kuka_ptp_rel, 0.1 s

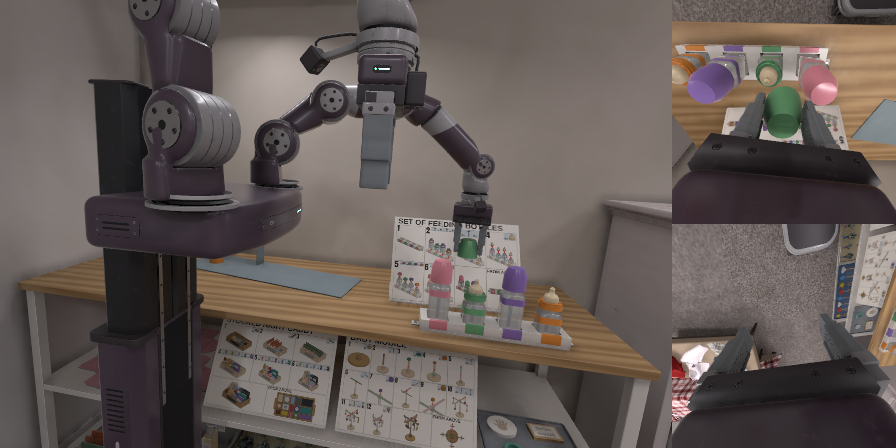R joints 12 -11 22 115 0 54 -12, 334 -247 439, 0 0 -100, 0 100 0, 94. L joints 15 50 21 59 -5 49 67, 563 333 236, 1 7 -100, -98 20 1, 51. Torso joints 865. Base. Camera 359 -681 455, -16 97 -17, 98 17 5

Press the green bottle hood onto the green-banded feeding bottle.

R: PTP_REL {A1 0.07, A2 -0.18, A3 0.00, A4 0.15, A5 0.02, A6 -0.01, A7 -0.08}
L: PTP_REL {A1 0.01, A2 -0.24, A3 0.12, A4 0.23, A5 -0.01, A6 -0.15, A7 0.00}
L: GRIP(41.3)
SET_base({forward 12.0, left 0.1, turn_left -0.02})
